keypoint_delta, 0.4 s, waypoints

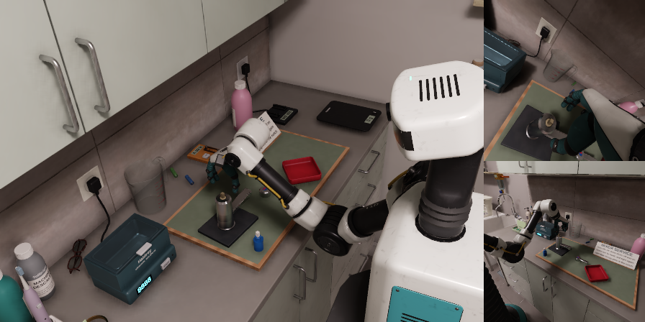R -109 846 1064, -1 100 0, -74 -1 67, 64, tips 15 7 124, 24 86 125, 6 86 125, -10 40 66, -21 39 59. Base. Camera 1022, -4 59 81, 100 7 0

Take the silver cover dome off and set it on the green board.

R492500491502500496497500503t500500500i500500500m500500500r500501499l500500500 B500500500
